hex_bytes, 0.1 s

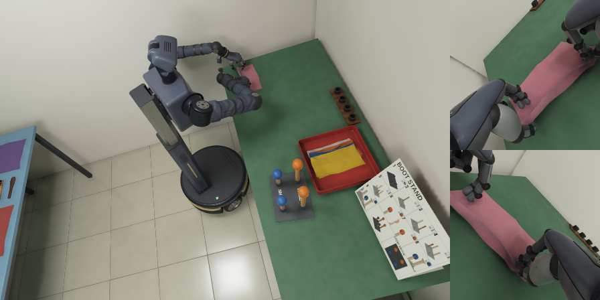R -175 1469 1351, 14 99 3, 91 -14 39, 0, tips 13 37 124, 24 45 124, 6 50 123, -10 43 56, -22 42 51. L -217 1454 1524, 4 100 0, -100 4 3, 34, tips 15 -22 124, 23 -71 126, 6 -72 126, -10 -40 66, -22 -39 59. Base. Camera 1489, -18 84 51, 98 21 0

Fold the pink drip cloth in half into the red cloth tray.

800800800800800800FFF8008008008008008008008008008008008008008008008087F8830800800800A4D800800800800800800800800800800800800800800800800800800
